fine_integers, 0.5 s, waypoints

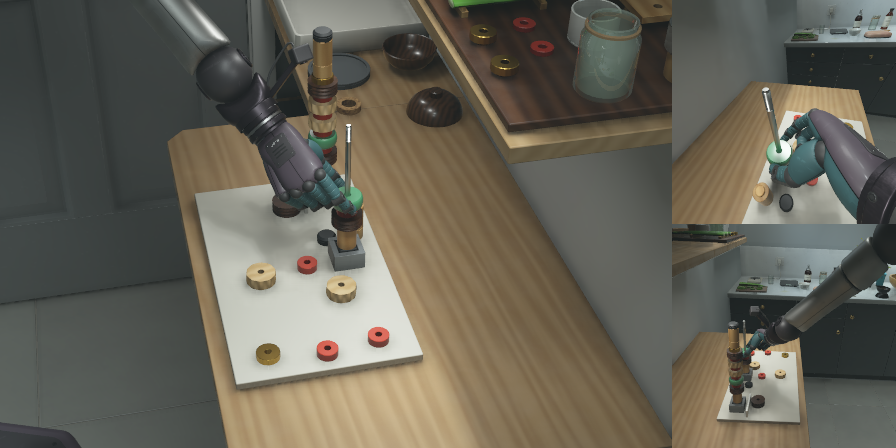R 643 143 129, 60 23 -76, 36 -93 0, 23, tips 16 19 124, 16 70 126, 6 45 63, -10 43 56, -22 42 51. Base. Camera 815 -1091 1061, -12 78 -62, 99 15 1
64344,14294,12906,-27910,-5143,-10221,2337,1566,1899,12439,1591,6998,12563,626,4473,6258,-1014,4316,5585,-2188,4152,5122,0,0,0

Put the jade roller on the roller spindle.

64335,14303,12933,-27912,-5145,-10215,3147,1635,1264,12434,1629,7611,12564,626,4476,6249,-1027,4345,5563,-2117,4064,5190,-3,-4,0
